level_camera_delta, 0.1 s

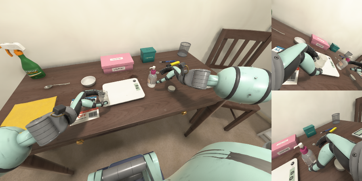R 141 367 457, -71 64 30, 40 1 92, 78, tips 15 0 124, 23 92 125, 6 94 125, -10 40 66. L -146 364 296, 81 43 40, 45 -1 -89, 34, tips 16 -20 125, 23 -69 126, 6 -70 125, -10 -43 56. Camera 447, 0 72 69, 100 0 0

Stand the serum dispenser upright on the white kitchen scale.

R484510507500500500497t500501500i500500500m500499500r500500500 L500500500500500500485t502480496i499510498m500511496r500500500
